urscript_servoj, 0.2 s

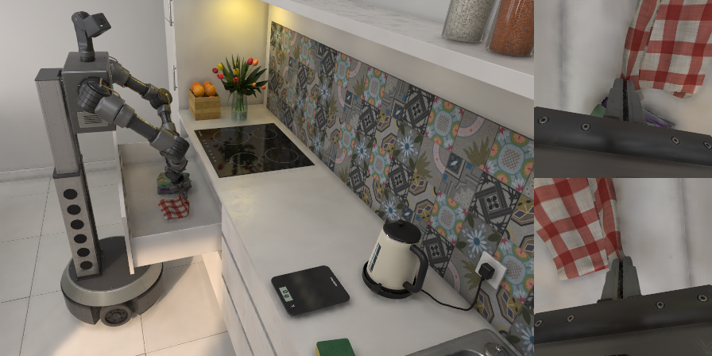R joints 55 12 -123 79 -21 -33 53, 431 -54 125, 26 24 -93, 96 0 27, 3. L joints 57 14 -124 81 -27 -37 57, 431 98 125, 27 -14 -95, -96 0 -28, 3. Torso joints 833. Base. Camera 202 -1917 1323, 31 81 -50, 94 -32 6
servoj([0.9633, 0.2048, -2.1425, 1.3725, -0.3748, -0.5722, 0.9196]) # right
rq_move(248) # right
servoj([0.9885, 0.2423, -2.1604, 1.4189, -0.4672, -0.6379, 0.9861]) # left
rq_move(247) # left
set_torso([0.833])
set_base([0.000, 0.000, 0.0000])

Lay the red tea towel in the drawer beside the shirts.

servoj([0.9395, 0.1797, -2.1541, 1.2598, -0.3106, -0.5128, 0.8584]) # right
rq_move(255) # right
servoj([0.9611, 0.2206, -2.1682, 1.3211, -0.4057, -0.6101, 0.9452]) # left
rq_move(255) # left
set_base([0.000, 0.000, 0.0001])
